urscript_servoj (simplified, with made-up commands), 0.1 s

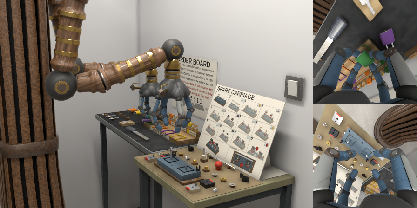R joints 13 -18 -1 130 0 -111 -97, 374 -304 184, 0 0 -100, 10 100 0, 78, tips 0 -49 179, 49 0 179, 0 48 179, -48 0 179. L joints 6 4 -7 92 0 -95 -90, 577 242 71, 2 0 -100, 1 100 0, 37, tips 0 30 178, 33 0 178, 0 -27 178, -28 1 179. Torso joints 679. Base. Camera -354 -1538 598, 46 86 -23, 88 -47 0
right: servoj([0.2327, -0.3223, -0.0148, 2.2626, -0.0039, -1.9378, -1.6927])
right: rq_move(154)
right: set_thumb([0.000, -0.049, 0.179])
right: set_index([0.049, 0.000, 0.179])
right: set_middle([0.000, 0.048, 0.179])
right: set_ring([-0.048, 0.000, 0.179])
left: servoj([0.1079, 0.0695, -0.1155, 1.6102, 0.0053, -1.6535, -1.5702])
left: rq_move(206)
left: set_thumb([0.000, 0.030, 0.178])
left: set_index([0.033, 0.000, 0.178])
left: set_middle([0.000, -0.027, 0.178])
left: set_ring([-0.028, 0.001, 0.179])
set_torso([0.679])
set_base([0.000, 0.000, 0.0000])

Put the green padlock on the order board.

right: rq_move(153)
right: set_middle([0.000, 0.049, 0.179])
left: servoj([0.1079, 0.0688, -0.1153, 1.6062, 0.0057, -1.6483, -1.5698])
left: rq_move(226)
left: set_thumb([0.000, 0.011, 0.169])
left: set_index([0.004, 0.000, 0.163])
left: set_middle([0.000, 0.001, 0.162])
left: set_ring([0.001, 0.001, 0.163])
set_base([0.000, 0.000, 0.0001])
